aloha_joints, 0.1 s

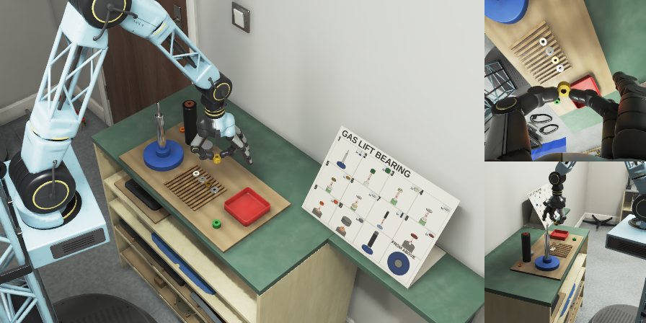R joints -6 22 2 125 -2 32 28, 577 64 972, 2 -1 -100, 95 -32 2, 16, tips 0 -23 159, 30 94 176, 0 16 161, -30 95 176. Torso joints 528. Camera 26 -1191 2269, 33 64 -69, 89 -45 0
[-0.099, 0.392, 0.034, 2.177, -0.042, 0.557, 0.488, 0.10, 0.000, -0.023, 0.159, 0.030, 0.094, 0.176, 0.000, 0.016, 0.161, -0.030, 0.095, 0.176, 0.528]

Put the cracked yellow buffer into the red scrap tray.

[-0.036, 0.461, 0.021, 2.160, -0.048, 0.498, 0.461, 0.01, 0.000, -0.014, 0.154, 0.030, 0.094, 0.176, 0.000, 0.003, 0.153, -0.030, 0.095, 0.176, 0.528]
